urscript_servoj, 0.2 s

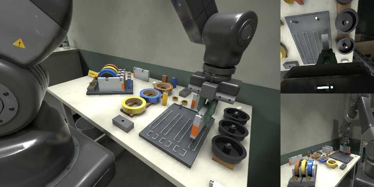R joints 32 37 100 0 44 -24, 382 -283 96, -1 1 -100, -15 -99 -1, 14. Torso joints 463. Base. Camera 21 -290 331, 75 47 -46, 54 -84 1
servoj([0.5667, 0.6401, 1.7530, 0.0020, 0.7603, -0.4191])
rq_move(224)
set_torso([0.463])
set_base([0.000, 0.000, 0.0000])

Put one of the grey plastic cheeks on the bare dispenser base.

servoj([0.5732, 0.6921, 1.7526, -0.0034, 0.7056, -0.4466])
rq_move(255)
